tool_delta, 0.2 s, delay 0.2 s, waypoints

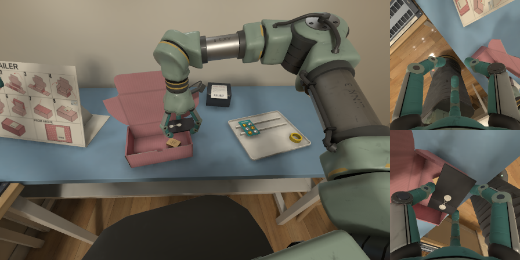R -46 380 378, 0 100 -1, 21 -1 -98, 71, tips 0 -50 147, 34 20 146, -35 22 146. L -400 169 261, -4 99 17, 9 -16 98, 44, tips 0 30 147, 25 -15 147, -26 -15 147. Base. Head -15 46. Camera 513, 0 72 70, 100 0 0

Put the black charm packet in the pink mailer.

R437490507500500500484t500513498i500494499m504490498 L499500500500500501501i501500500m499500500 B500500500
